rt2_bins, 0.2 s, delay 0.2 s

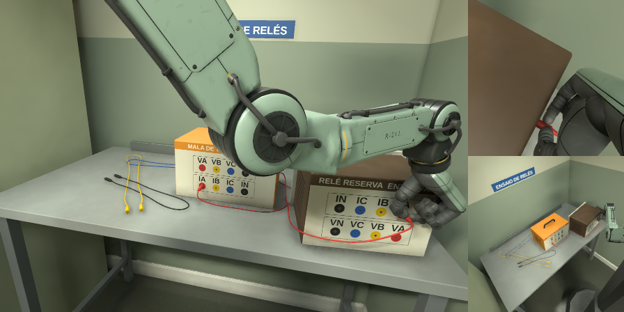R 759 39 960, -12 32 -94, 87 -43 -26, 0, tips 22 42 128, 24 67 132, 8 55 75, -14 52 68. Base. Camera 172 -283 1271, 39 87 -31, 91 -40 4

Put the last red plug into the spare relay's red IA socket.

0 123 112 138 128 128 128 244 128 124 128 127 133 127 128 127 133 128 126 132 128 128 128
